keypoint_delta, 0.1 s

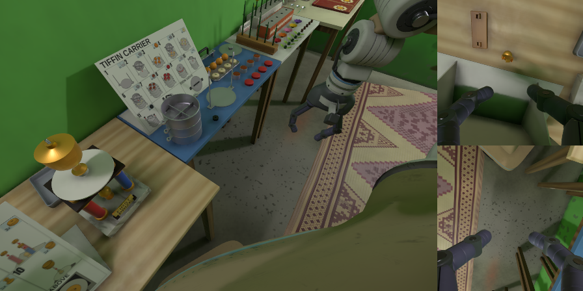R 235 402 338, -9 100 2, -91 -9 40, 45, tips 0 -31 146, 0 31 147. L -578 425 40, 1 100 -1, 37 0 93, 40, tips 0 29 146, 0 -28 146. Base. Camera 624, 0 81 59, 100 0 0

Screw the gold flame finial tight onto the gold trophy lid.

R500500500504501498496500502t500500500i500500500 L492555497495500498498500506t500500500i500500500 B500500500
